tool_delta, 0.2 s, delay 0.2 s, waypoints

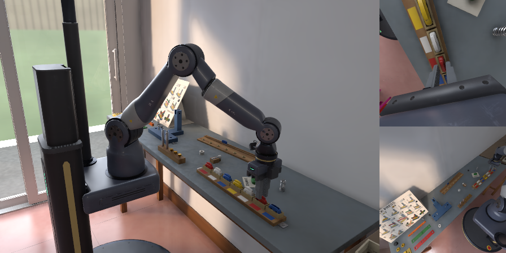R 247 515 833, 0 100 0, 84 0 55, 18. Base. Camera 570, 1 32 95, 100 -2 0

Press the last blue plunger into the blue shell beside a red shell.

R540520481500500499500 B500500500
